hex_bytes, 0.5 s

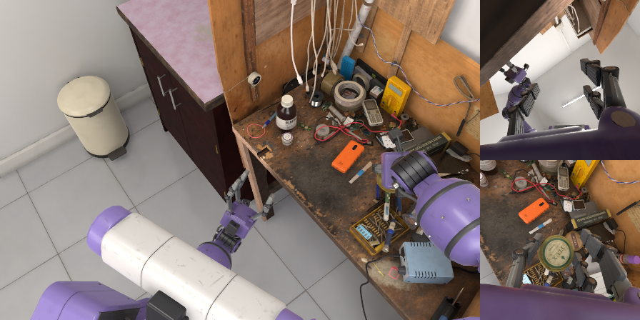R 332 949 586, 14 82 56, 99 -11 -9, 71. L -21 1082 609, 38 -89 24, -82 -20 54, 88. Camera 1107, -5 83 55, 100 6 0

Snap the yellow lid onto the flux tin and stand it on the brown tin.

72A96A96867B7C88E1A5980080080080080080050B
